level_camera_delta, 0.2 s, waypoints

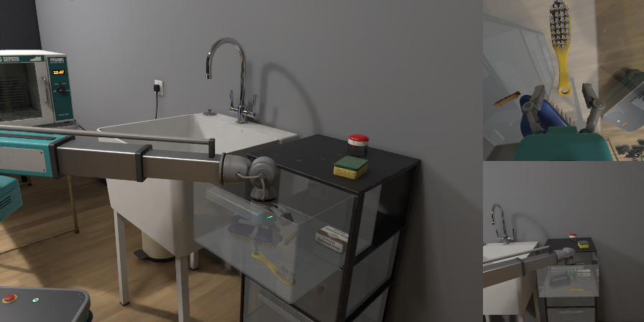R 79 513 820, 8 99 -11, -83 0 -55, 56. Camera 1231, 1 33 94, 100 -3 0

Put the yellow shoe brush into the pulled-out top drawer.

R500468500500500500500
